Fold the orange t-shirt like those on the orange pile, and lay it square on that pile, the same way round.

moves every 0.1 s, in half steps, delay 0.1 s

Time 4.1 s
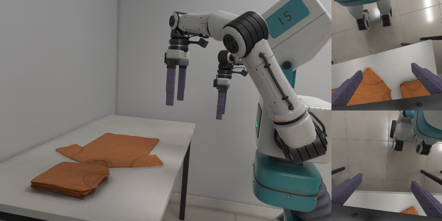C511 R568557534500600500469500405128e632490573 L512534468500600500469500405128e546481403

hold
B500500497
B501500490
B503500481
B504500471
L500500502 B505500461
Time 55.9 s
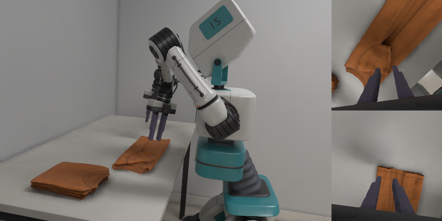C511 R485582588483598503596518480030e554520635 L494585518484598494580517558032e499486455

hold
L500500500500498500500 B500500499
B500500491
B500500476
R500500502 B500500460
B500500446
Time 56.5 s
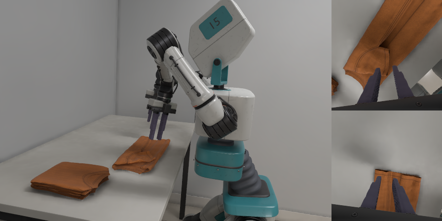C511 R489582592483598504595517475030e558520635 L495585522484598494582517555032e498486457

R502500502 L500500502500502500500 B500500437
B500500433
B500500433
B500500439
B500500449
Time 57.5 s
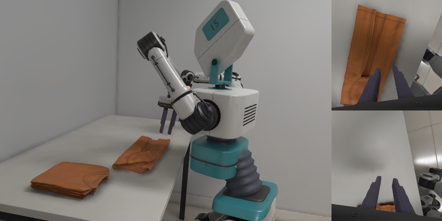C511 R524582616485598510582518445030e605520633 L506585547483598500596517524032e487486487

hold
hold
R492500500500494498500 L500500502500498500500
R480500502500488498500 L501500506500494500500
R468500505499482496500 L500500510502488500500
R460500505499474494500 L501500514502486500500
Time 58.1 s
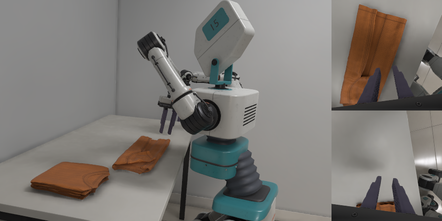C511 R522582616486599509584517449030e603519633 L506585548483598500595517526032e487486487

R453502502499468494500 L501502516502484500500
R449502501497466495500 L502502518504482499500
R449502501497466495500 L502502520504480499500
R449502499498464492500 L502502518504480499500
R452502498498464492500 L502502520502482500500
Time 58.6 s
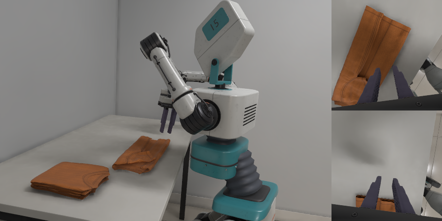C511 R509583616490599503596510475030e589518632 L506585552483599500590515541032e489486491

R454502496499464494500 L500502520504482499500
R456502495499464494500 L503504522503480497500
R462502494499468494500 L502502520503482497500
R476502495499480496500 L501502512502490500500e484518512
Le459536509
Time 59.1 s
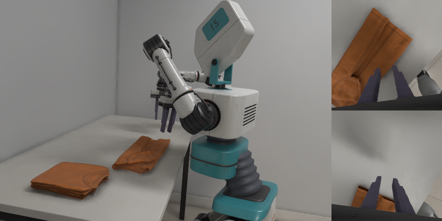C511 R497583615498600499600503508030e573518628 L507586558485599500581513557032e492487495

Le446548508
L500500500500500500500e446554508
Le451560511
Le456562512
Le460564513
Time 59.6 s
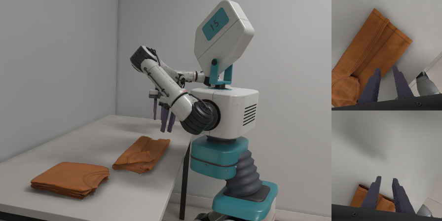C511 R496584615498600499599502511030e571519628 L507586558485599500580513558032e479500497

Le464566514
R489502498500488498500 L499502506500494500500e481548514
R474504493499474494500 L501504516502486500500e500522516
R469504488498466492500 L503504522502482500500
R469504488498464492500 L503504524504480499500
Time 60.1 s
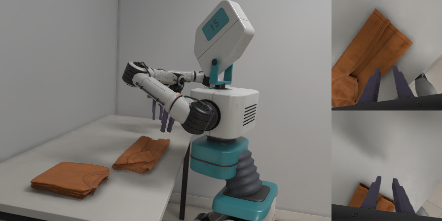C511 R493584614500600498598500520030e568519626 L507586560485599499577512562032e472513501

R473504490499464494500 L503504524504480499500
R477504487499464494500 L501504524504482499500
R481504486499464494500 L501506524502482500500
R482504483497464497500 L501506524502480500500
R484508481496464499500 L502508526504478499500
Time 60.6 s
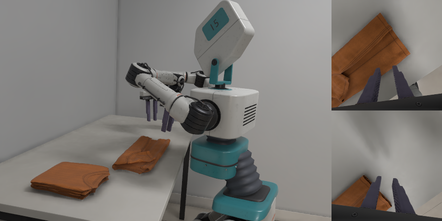C511 R486585611507600498585495552030e556521621 L507587567486599499565510576032e475514505

R481512480496466499500 L504510526504478499500
R483516477496466499500 L502512526504478499500
R484518475494464501500 L502514526504478499500
R483520471494464501500 L502516528504478499500
R483522469494464501500e481508486 L502518528504478501500
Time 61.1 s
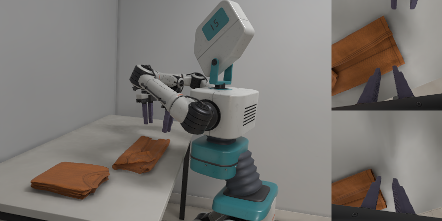C511 R482588605510599496563497578030e550524617 L508590574487599499547507588032e478516510

R484526467494464501500 L500520529502478502500
R487526468494466501500 L503520530502478500500
R489526468496468501500 L502520528504480499500
R491524469496470501500 L499518525504482499500
R492518475496476501500 L500516520502486500500
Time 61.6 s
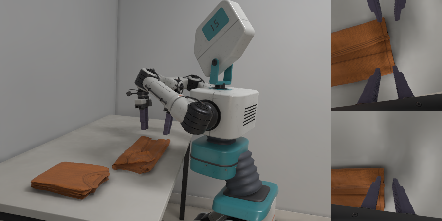C511 R478595596511599495534501594030e545528613 L508595582487599499528505596032e483519516

R496514482496484501500 L501512516502490500500
R498508490498492500500
R499502496500496500500 L498500502502498500500
hold
L500500500
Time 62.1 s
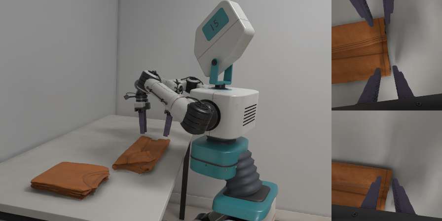C511 R477598592511599494520504598030e543530612 L508598585488599499520503598032e485521518

R500500500500500500503
R500510500 L500510500
R502524500 L498524498
R502532500 L497532497
R502532500 L497532497500500500503
